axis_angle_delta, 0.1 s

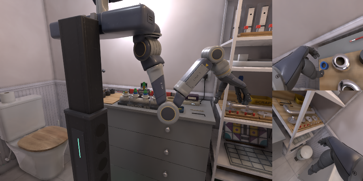R 210 -564 189, 0 1 -100, 50 -87 -1, 96, tips 15 -12 123, 21 106 124, 4 106 125, -13 107 122, -28 104 102. L 593 597 82, 0 -1 -100, -91 -42 0, 52, tips 15 -13 124, 24 -80 125, 7 -80 125, -10 -40 66, -22 -39 60. Base. Camera -524 -485 388, 85 47 -24, 48 -88 -1

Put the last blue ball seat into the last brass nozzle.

right position: 0.0 0.0 0.0
left position: 0.1 0.7 -0.4; rotation: 0.23 0.04 0.97 2.1; gripper: 5.1; thumb: 0.0 0.0 0.0; index: 0.0 0.0 0.0; middle: 0.0 0.0 0.0; ring: 0.0 0.0 -0.1; little: 0.0 0.0 0.0
base: 0.0 0.0 0.0
